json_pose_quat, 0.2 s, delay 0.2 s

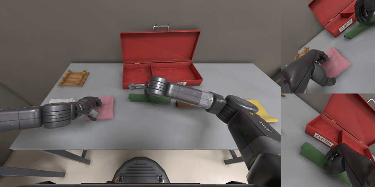R 473 -37 906, 1 6 -100, 100 0 1, 18, tips 15 30 124, 21 63 126, 4 63 125, -13 64 121, -28 66 110. L 358 227 919, 7 -5 -100, -100 5 -7, 65, tips 15 -6 124, 21 -86 125, 4 -87 125, -12 -85 121, -28 -85 109. Base. Head 0 49. Camera 83 2 1397, 64 0 -77, 0 -100 0
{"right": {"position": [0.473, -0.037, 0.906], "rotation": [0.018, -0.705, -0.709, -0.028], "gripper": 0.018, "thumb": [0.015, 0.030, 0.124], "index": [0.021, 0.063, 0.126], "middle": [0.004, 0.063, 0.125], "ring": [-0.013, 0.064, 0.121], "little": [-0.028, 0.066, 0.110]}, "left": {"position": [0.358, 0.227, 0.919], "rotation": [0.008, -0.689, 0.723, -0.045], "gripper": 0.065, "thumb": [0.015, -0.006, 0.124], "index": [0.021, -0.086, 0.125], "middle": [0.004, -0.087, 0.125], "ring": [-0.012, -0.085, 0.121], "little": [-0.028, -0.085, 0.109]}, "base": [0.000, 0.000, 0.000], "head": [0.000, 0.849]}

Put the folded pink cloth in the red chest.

{"right": {"position": [0.473, -0.037, 0.905], "gripper": 0.017, "thumb": [0.015, 0.031, 0.124], "index": [0.021, 0.063, 0.125], "middle": [0.004, 0.063, 0.126]}, "left": {"position": [0.348, 0.224, 0.892], "rotation": [-0.005, -0.704, 0.709, -0.040], "gripper": 0.048, "thumb": [0.015, -0.020, 0.124], "index": [0.021, -0.077, 0.125], "middle": [0.004, -0.080, 0.125], "ring": [-0.012, -0.076, 0.122], "little": [-0.028, -0.077, 0.109]}}
